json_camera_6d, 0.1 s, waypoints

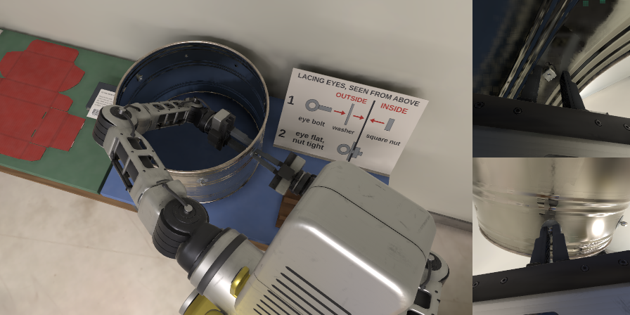R 61 -6 1004, -81 -54 22, -55 83 -2, 6. L 35 -27 1011, 81 54 -23, 20 -63 -75, 30. Base. Camera 1117, 1 -41 -91
{"right": {"position": [0.061, -0.006, 1.004], "rotation": [0.177, 0.140, 0.974, -0.554, 0.833, -0.019], "gripper": 0.006}, "left": {"position": [0.035, -0.027, 1.011], "rotation": [0.550, -0.560, 0.620, 0.202, -0.631, -0.749], "gripper": 0.030}, "base": [0.000, 0.000, 0.000]}

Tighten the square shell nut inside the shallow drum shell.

{"right": {"position": [0.062, -0.007, 1.004], "rotation": [0.428, -0.271, 0.862, -0.401, 0.798, 0.450], "gripper": 0.000}, "left": {"position": [0.035, -0.027, 1.011], "rotation": [0.389, -0.194, 0.901, 0.437, -0.822, -0.365], "gripper": 0.030}, "base": [0.000, 0.000, 0.000]}
